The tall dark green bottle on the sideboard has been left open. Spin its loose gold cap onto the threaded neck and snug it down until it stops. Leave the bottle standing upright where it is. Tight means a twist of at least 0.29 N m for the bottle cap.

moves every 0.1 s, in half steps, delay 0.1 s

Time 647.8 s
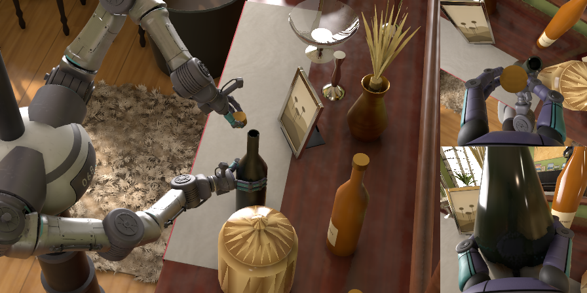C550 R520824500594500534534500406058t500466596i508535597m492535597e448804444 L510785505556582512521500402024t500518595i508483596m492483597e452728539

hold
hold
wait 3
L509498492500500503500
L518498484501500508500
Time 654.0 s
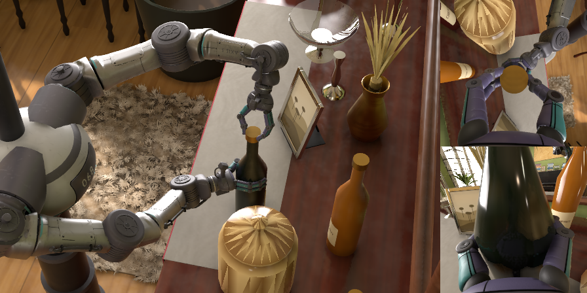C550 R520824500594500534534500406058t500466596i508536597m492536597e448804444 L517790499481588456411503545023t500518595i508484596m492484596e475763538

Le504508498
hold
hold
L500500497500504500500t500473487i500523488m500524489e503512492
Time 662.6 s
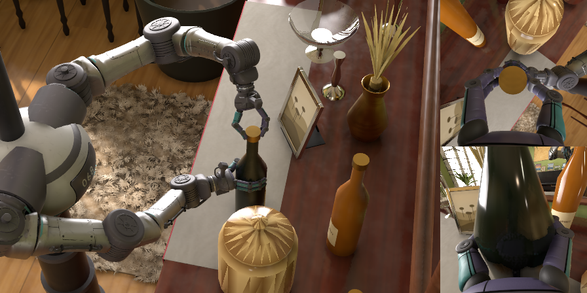C550 R520824500594500534534500406058t500466596i508535597m492535597e448804444 L517790499514587452404500473024t500517595i508483596m492481596e469771552

L503498500500558500500
L503498500500552500500
L502498501500546500500t500475488i500520492m500521493
L500498500500536500500t500473484i500522490m500523491
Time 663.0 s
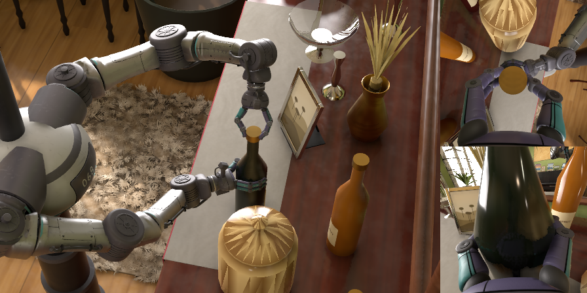C550 R520824500594500534534500406058t500466596i508535597m492535597e448804444 L517790499494587450401500512024t500518595i508484596m492482596e473770545

L500498500500524500500t500470482i500524489m500525490
L500498500500512500500t500469480i500524488m500526489
Lm500525489
hold
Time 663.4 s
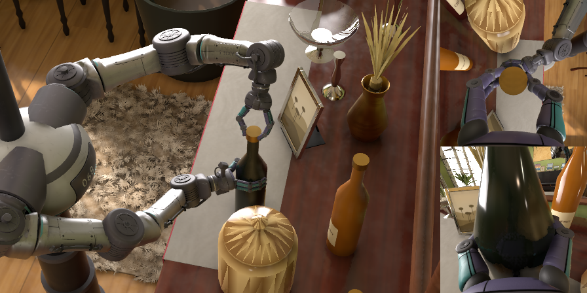C550 R520824500594500534534500406058t500466596i508535597m492535597e448804444 L517790499487587452403500526023t500517595i508485596m492482596e475770541

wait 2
L500496500500514500500
L500496500500526500500
L500496500498532499500
L500496500498530499500e513506464
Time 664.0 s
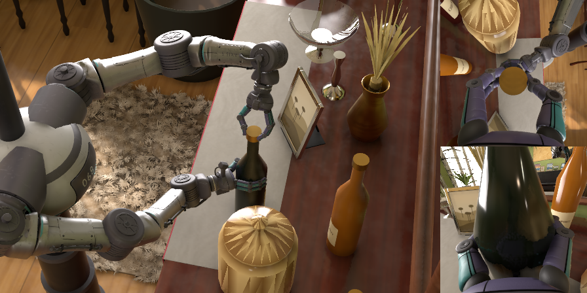C550 R520824500594500534534500406058t500466596i508535597m492535597e448804444 L517790499481587454407500537022t500517595i508485596m492483595e476769539

L500498500500520500500
hold
hold
hold
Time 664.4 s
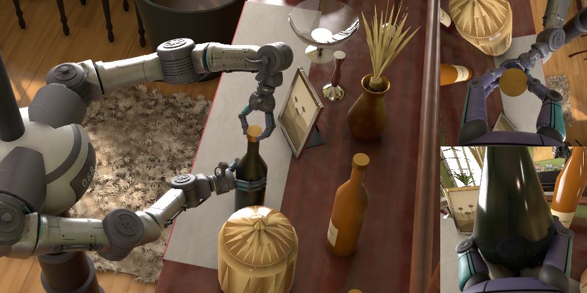C550 R520824500594500533533499406058t500466596i508535597m492535596e448804444 L517790499476587456411500546022t500517595i508486596m492483595e477770534

L499498502498494499500t500482493i500512496m500513497
L499498502498488499500t500499500i500500501m500501500
L499498502500488500500t500501500i500499500m500500501
L500498500500488500500m500499500
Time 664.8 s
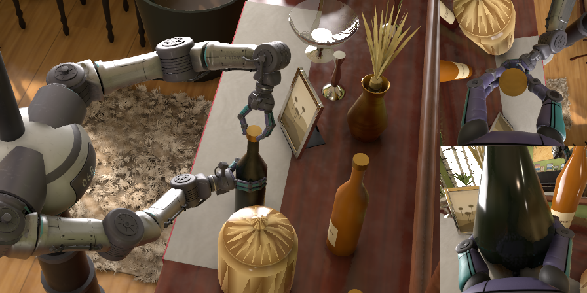C550 R520824500594500534534499406058t500466596i508535597m492535597e448804444 L517790499480587454409500541024t500519596i508485597m492481596e477771536

L500500500500486500500t500500499i500500499
L499500502500480500500i500500499
L499498504500466500500t500503500i500496500m500496500
L499498504500454500500t500507500i500490499m500493500
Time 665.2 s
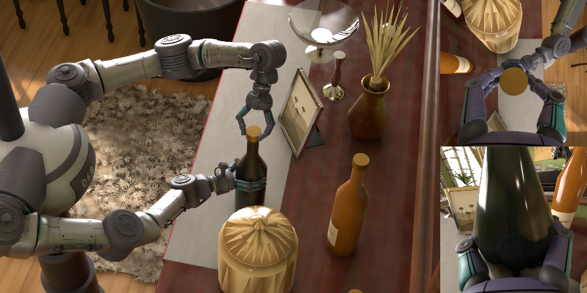C550 R520824500594500534534499406058t500466596i508535597m492535597e448804444 L517790499486587452404500528028t500521595i508483597m492480596e476772539

L498500503500448500500t500508500i500489499
L497500500500448500500t500504501i500492500m500496501
L497500500499456502500i500498501m500499501
L498500499499466502500
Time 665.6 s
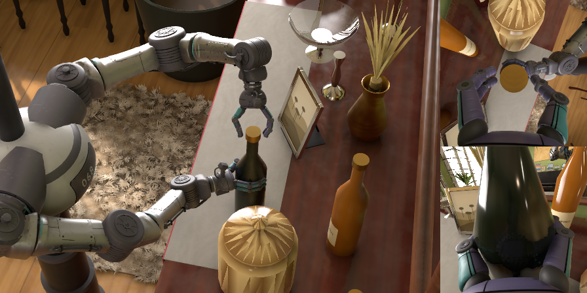C550 R520824500594500534534500406058t500466596i508535597m492535597e448804444 L517790499502587450400500496042t500527596i508474596m492474596e472773547

L500500500500480500500t500499500
Li500501500
hold
hold
L499500502500498500500t500497500i500503500m500503500
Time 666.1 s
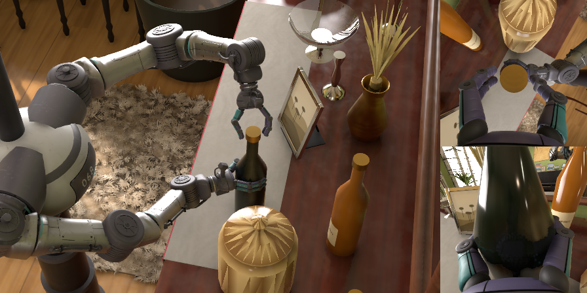C550 R520824500594500534534500406058t500466596i508535597m492535597e448804444 L517790499510587451402500479041t500526596i508474597m492474597e471773549

L497500500500494500500t500495500i500505500m500505500
L497500500500492500500t500495500i500505500m500505500
L500500500500494500500t500495500i500505500m500505500
L500500500500494500500t500495500i500505500m500505500
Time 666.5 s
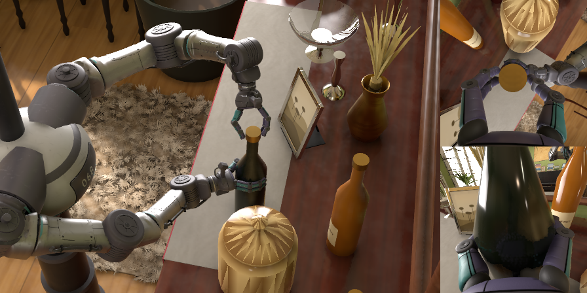C550 R520824500594500534534500406058t500466596i508535597m492535597e448804444 L517790499512587452403500476033t500523596i508478597m492478597e470773550

L500498500500494500500t500494500i500505500m500505500
L499498502500498500500t500499500i500503500m500505500
L500500500500506500500t500487495i500510497m500510497
L502500501500520500500t500475487i500520492m500520492
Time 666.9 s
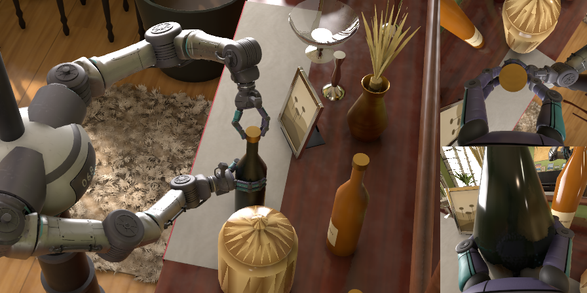C550 R520824500594500534534500406058t500466596i508535597m492535597e448804444 L517790499513587452404500473028t500520597i508481597m492481597e470773551

L502500501500534500500t500467478i500527487m500527487
L502498501498540499500t500468479
L500498500498538499500t500468479m500527487
R501502498 L500498500500524500500
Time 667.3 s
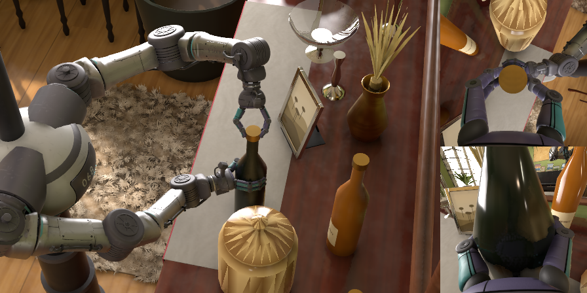C550 R520824500594500534534499406057t500466596i508535596m492535596e448804444 L517790499502587450400500496024t500518596i508483596m492482596e471773548

L500498500500512500500
hold
hold
hold
hold
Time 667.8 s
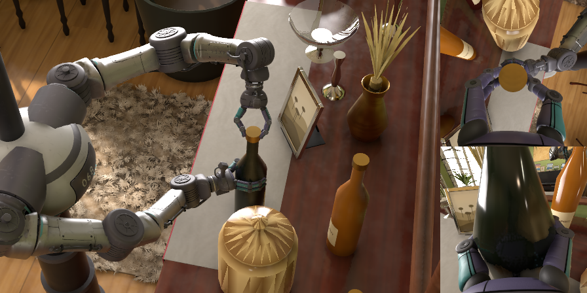C550 R520824500594500534534500406057t500466596i508535596m492535596e448804444 L517790499498587450400500504024t500518596i508483597m492482596e472773546

L500496500
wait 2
L500496500500514500500
L500496500500526500500
L500496500500532500500
L500494500498530499500
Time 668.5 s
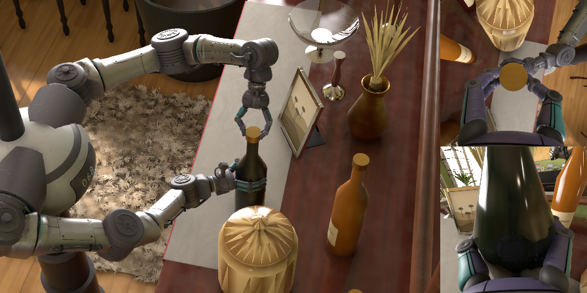C550 R520824500594500534534500406057t500466596i508535596m492535596e448804444 L517790499492587451401500515023t500517595i508482597m492483596e473772544

L498494499498520499500i500527487m500525488
hold
R499500502500498500500
hold
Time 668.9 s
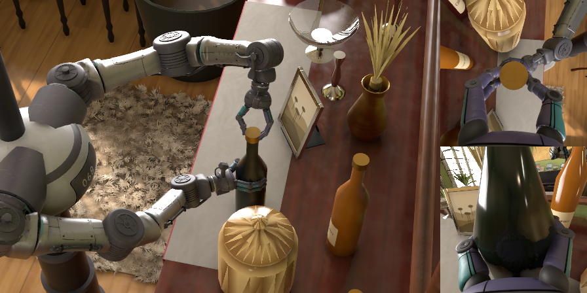C550 R520824500594500533533500406057t500467596i508535596m492535596e448804444 L517790499488587452403500525023t500517595i508482597m492483596e475772541

Rt500528494i500477498m500477498 Lt500475486i500521491m500519492
Rt500510500i500492501m500492501 L500496500500496500500t500490497i500508498m500507498
Rt500499500i500500501m500500501 L497496500500492500500t500501500i500499500m500499500
L497496500500490500500
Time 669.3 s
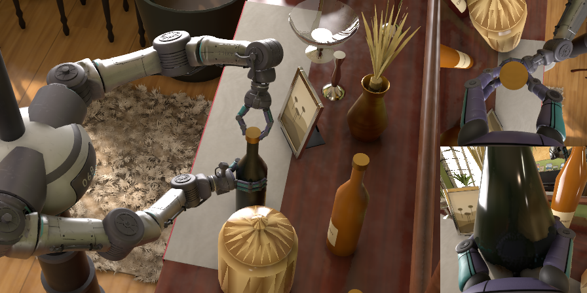C550 R520824500594500533533500406059t500466596i508537596m492537596e448804445 L517790499489587452403500522024t500518596i508482597m492483596e475772542

Rt500499500i500499500m500499500 L497496500500492500500t500501500m500499500
Ri500499500m500499500 L500498500500492500500i500500499m500499500
R498500499t500498500i500501500m500501500 L500498500500494500500t500502500i500498500m500497500
Rt500493500i500505500m500505500 L497492500500496500500t500506500i500494500m500492500
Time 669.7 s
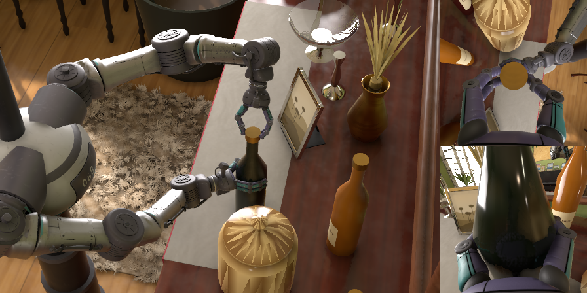C550 R520824500594500534534500406063t500464596i508538596m492538596e448804444 L517789499492587451401500516029t500520596i508480597m492481596e474772543

R494500498t500488499i500510500m500510500 L492484501t500511500i500490500m500489501
R488500496t500486499i500511500m500511500 L485474503t500513500i500489500m500487500
R481500492t500491500i500507500m500507500 L476466504t500512500i500489500m500488500
R467498487e497520462 L469464506t500510500i500489500m500489500
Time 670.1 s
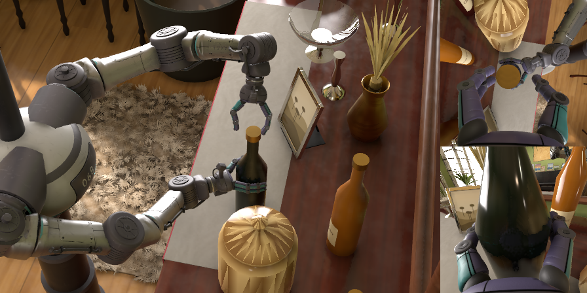C550 R518825499594500534534500406083t500451595i508548596m492548596e448805443 L515785500493587451401500515050t500531596i508470597m492470597e473771544

R452498483 L464468507
R442498479t500501500 L461470507
R436500477t500501500 L458472508
R435500476 L461476507
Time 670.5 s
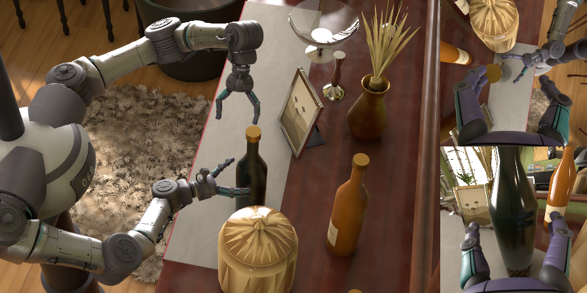C550 R510824496594500534534500406083t500449596i508549597m492549597e447809433 L509779501493587451401500515066t500539596i508462597m492462597e471768549

R439500477 L464480507
R452498483 L472486506
R467498489 L482490503
R484500495 L490494503
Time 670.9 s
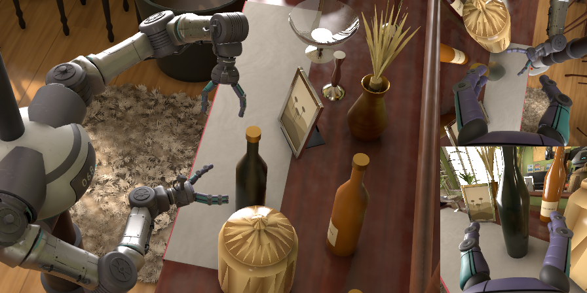C550 R497824491594500534534500406083t500450596i508549597m492549597e445812424 L501775503493587451401500515067t500539596i508461597m492461597e468768553

hold
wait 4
L500502497
hold
hold
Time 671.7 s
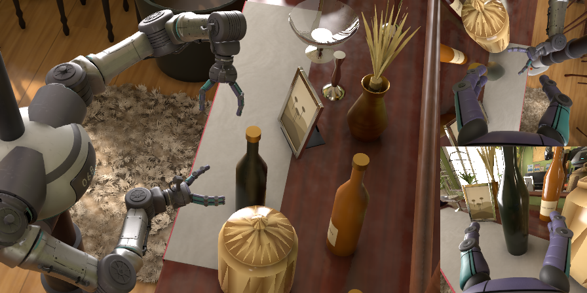C550 R495825491594500534534500406083t500450596i508549597m492549597e444813423 L500775503493587451401500515067t500539596i508461597m492461597e467767554

hold
hold
hold
hold
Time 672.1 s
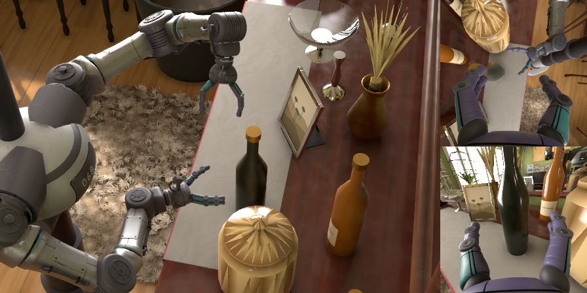C550 R495825491594500534534500406083t500450596i508549597m492549597e444813423 L500775503493587451401500515067t500539596i508461597m492461597e467768554

hold
hold
hold
hold
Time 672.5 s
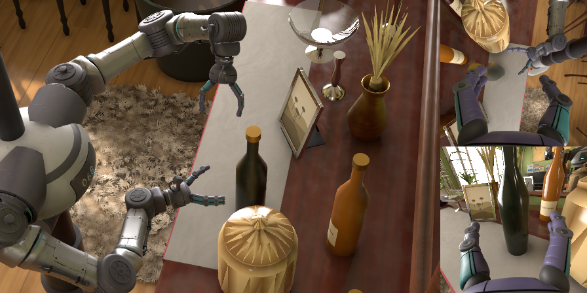C550 R495825491594500534534500406083t500450596i508549597m492549597e444813423 L500775503493587451401500515067t500539596i508461597m492461597e467768554

hold
hold
hold
hold
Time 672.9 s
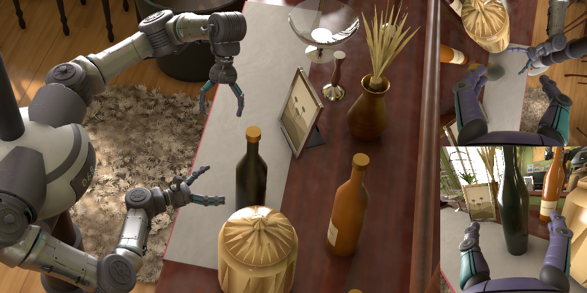C550 R495825491594500534534500406083t500450596i508549597m492549597e444813423 L500775503493587451401500515067t500539596i508461597m492461597e467768554

hold
hold
hold
hold
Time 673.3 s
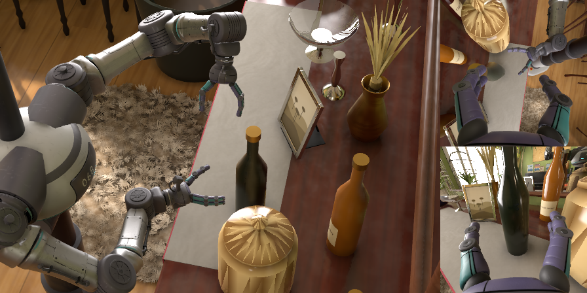C550 R495825491594500534534500406083t500450596i508549597m492549597e444813423 L500775503493587451401500515067t500539596i508461597m492461597e467768554

done
